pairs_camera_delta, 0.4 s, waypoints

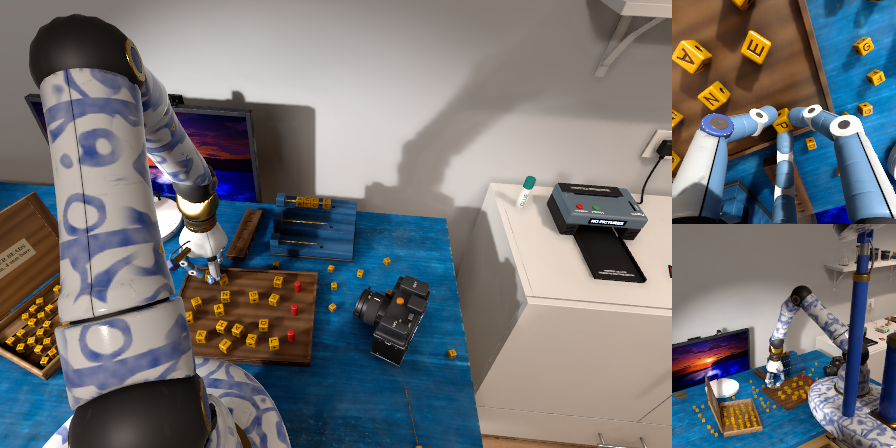R -276 106 895, -12 72 68, -57 -61 55, 16, tips 0 -16 146, 12 7 145, -15 10 146. Base. Camera 731, 3 -73 -68

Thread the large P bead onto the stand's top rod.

position x=+17 y=-49 z=-32 rotation rx=-0.2 ry=+3.1 rz=+2.6 grip=-15 thumb thumb_x=+0 thumb_y=+3 thumb_z=-2 index index_x=-1 index_y=-1 index_z=+0 middle middle_x=+4 middle_y=-5 middle_z=-2 | base forward=+0 left=+0 turn_left=+0.0
